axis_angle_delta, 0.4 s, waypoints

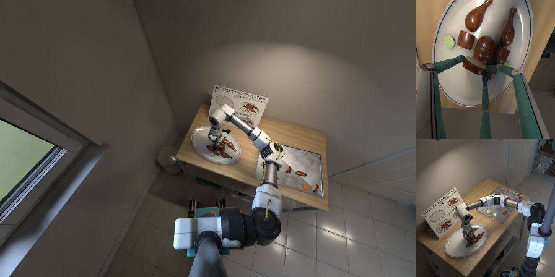R 560 -79 85, -1 0 -100, -73 68 0, 40, tips 0 -62 201, 8 3 200, -8 3 200. Base. Camera 64 -10 1036, 49 -2 -87, -4 -100 0

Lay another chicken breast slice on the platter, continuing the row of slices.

position: 1.0 3.1 -1.8; rotation: 0.08 -0.07 0.99 6.8; gripper: 2.5; thumb: 0.0 0.6 0.0; index: -0.1 -0.4 -0.1; middle: 0.1 -0.4 -0.1
base: 0.0 0.0 0.0
